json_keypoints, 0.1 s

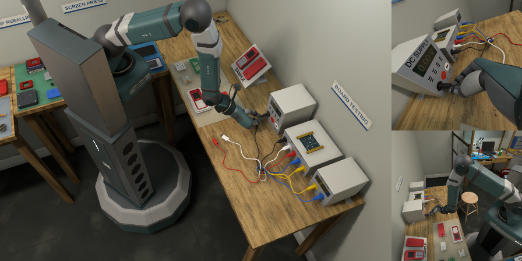R 312 -497 842, 80 -33 -51, -53 -79 -31, 0, tips 15 38 125, 16 56 126, 6 43 74. Base. Camera -466 -771 1908, 44 35 -83, 59 -81 -2
{"arm": {"points": [216.3, -457.2, 902.6, 317.2, -488.9, 845.0, 306.6, -504.7, 838.7], "thumb": [14.6, 37.7, 124.9], "index": [16.0, 56.0, 126.0], "middle": [5.8, 43.3, 74.4]}, "base": [0.0, 0.0, 0.000]}

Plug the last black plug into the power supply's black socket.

{"arm": {"points": [217.4, -457.6, 902.4, 318.3, -489.3, 844.8, 307.7, -505.1, 838.5], "thumb": [15.6, 43.1, 122.9], "index": [17.0, 50.5, 124.0], "middle": [5.8, 43.3, 72.9]}}
